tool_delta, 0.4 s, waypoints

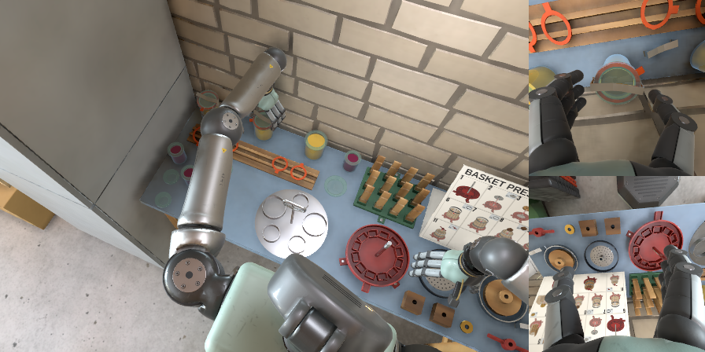R 443 1023 178, 0 100 -1, -91 0 41, 126, tips 0 -75 145, 23 74 147, 0 74 147, -23 74 147. L -16 1163 758, -1 100 0, -81 0 59, 97, tips 0 58 145, 23 -55 147, 0 -57 147, -23 -56 147. Base. Camera 1291, -1 91 41, 100 1 0

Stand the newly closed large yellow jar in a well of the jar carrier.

R500500500 L500500528500500500501t500501500i500500500m500500500r500500500 B500500500
